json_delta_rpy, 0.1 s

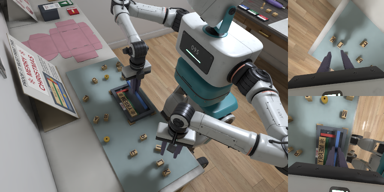R 364 -110 865, 0 -5 -100, -100 -5 0, 11. L 393 257 874, 0 0 -100, 76 -65 0, 40. Base. Camera 692 503 1626, -35 -56 -75, -88 47 7

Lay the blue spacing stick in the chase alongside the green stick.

{"right": {"position": {"x": -0.1, "y": 0.0, "z": -4.6}, "grip": 0.07}, "left": {"grip": 0.32}}
